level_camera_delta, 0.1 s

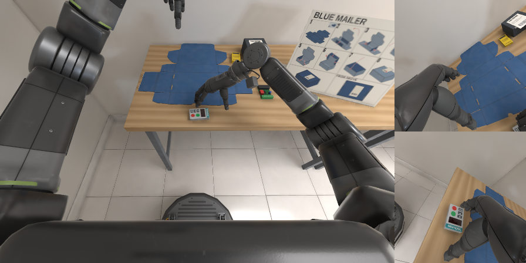R 59 422 384, -6 99 -10, -99 -5 11, 96, tips 15 -12 123, 21 106 124, 4 106 125, -13 107 122, -28 104 102. L -53 172 512, 0 100 0, 0 0 -100, 96, tips 15 12 123, 21 -106 124, 4 -106 125, -13 -107 122, -28 -104 102. Base. Head 0 55. Camera 1354, 0 85 53, 100 0 0

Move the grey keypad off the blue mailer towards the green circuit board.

R467493499508485497500 L500500500 B500500500
